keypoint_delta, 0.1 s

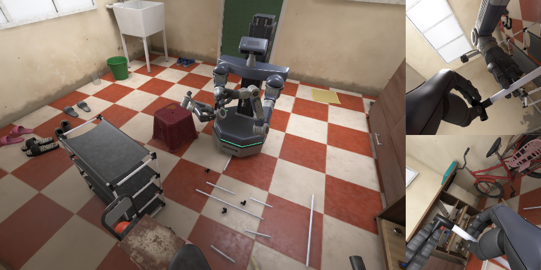R 80 740 1010, 98 -4 -17, -16 13 -98, 7, tips 15 35 124, 23 58 125, 6 57 125, -10 43 56, -22 42 51. L 101 666 1020, -63 16 -76, 77 9 -63, 6, tips 15 -34 124, 23 -55 125, 5 -57 125, -10 -43 56, -22 -42 51. Base. Camera 1392, 1 67 74, 100 -1 0

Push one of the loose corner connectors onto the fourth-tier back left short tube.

R500499500499500493501498506t500499500i500499500m500499500r500500500l500500500 L500501500495501504505502496t505472488i497516492m500514493r500500500l501501500
